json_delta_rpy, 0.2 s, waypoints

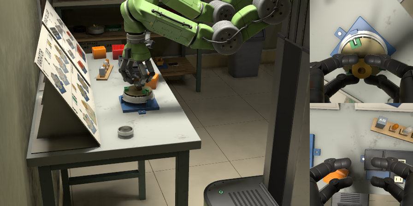R 533 -118 127, 34 3 -94, 8 -100 -1, 30, tips 18 -23 131, 18 23 131, -18 23 131, -18 -23 131. L 559 113 75, 0 0 -100, -63 77 0, 8, tips 19 12 129, 18 -12 130, -18 -10 130, -18 12 130. Base. Camera 748 1464 605, -17 -90 -40, -98 19 -1

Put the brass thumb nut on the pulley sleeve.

{"right": {"position": {"x": 0.9, "y": 0.5, "z": -0.4}, "grip": 0.23, "thumb": {"thumb_x": 0.0, "thumb_y": 0.2, "thumb_z": 0.0}, "index": {"index_x": 0.0, "index_y": 0.5, "index_z": -0.1}, "middle": {"middle_x": 0.0, "middle_y": -0.2, "middle_z": -0.1}, "ring": {"ring_x": 0.0, "ring_y": -0.5, "ring_z": -0.1}}, "left": {"position": {"x": -0.8, "y": 1.3, "z": -5.7}, "rotation": {"roll": 0.2, "pitch": 0.1, "yaw": -29.7}, "grip": 0.00, "thumb": {"thumb_x": -1.0, "thumb_y": -8.9, "thumb_z": -5.9}, "index": {"index_x": 0.0, "index_y": 18.1, "index_z": -12.1}, "middle": {"middle_x": 0.0, "middle_y": 16.2, "middle_z": -11.1}, "ring": {"ring_x": 0.0, "ring_y": -17.4, "ring_z": -10.9}}, "base": {"forward": 0.0, "left": 0.1, "turn_left": 0.0}}
